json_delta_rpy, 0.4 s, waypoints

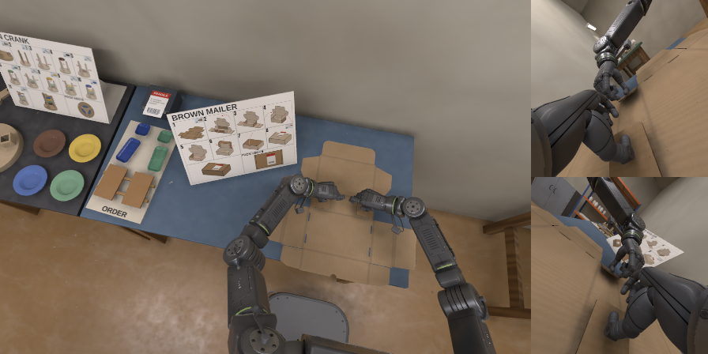R 559 -41 29, 8 37 -93, 19 91 38, 20, tips 14 16 91, 14 61 91, 5 37 62, -8 34 55, -18 33 50. L 558 46 28, 7 -37 -93, -19 91 -37, 20, tips 14 -16 92, 14 -61 91, 5 -37 62, -9 -34 56, -18 -33 50. Base. Camera 191 230 1098, 35 7 -93, 21 -98 1

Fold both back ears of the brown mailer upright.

{"right": {"position": {"x": -2.3, "y": 4.1, "z": -10.9}, "rotation": {"roll": -0.1, "pitch": -0.1, "yaw": -0.1}, "thumb": {"thumb_x": -1.0, "thumb_y": 0.0, "thumb_z": 0.0}, "index": {"index_x": 0.0, "index_y": 0.1, "index_z": 0.0}, "middle": {"middle_x": 0.0, "middle_y": 0.0, "middle_z": 0.1}, "ring": {"ring_x": 0.0, "ring_y": 0.1, "ring_z": 0.0}, "little": {"little_x": 0.6, "little_y": 0.0, "little_z": 0.0}}, "left": {"position": {"x": -2.5, "y": -4.1, "z": -10.8}, "rotation": {"roll": 0.1, "pitch": -0.1, "yaw": 0.1}, "grip": 0.24, "thumb": {"thumb_x": 0.0, "thumb_y": -0.3, "thumb_z": -0.9}, "index": {"index_x": -0.1, "index_y": -0.1, "index_z": 0.0}, "middle": {"middle_x": 0.0, "middle_y": 0.0, "middle_z": 0.5}, "ring": {"ring_x": -0.1, "ring_y": 0.0, "ring_z": 0.4}, "little": {"little_x": 0.6, "little_y": -0.1, "little_z": -0.5}}, "base": {"forward": 0.1, "left": 0.0, "turn_left": 0.0}}
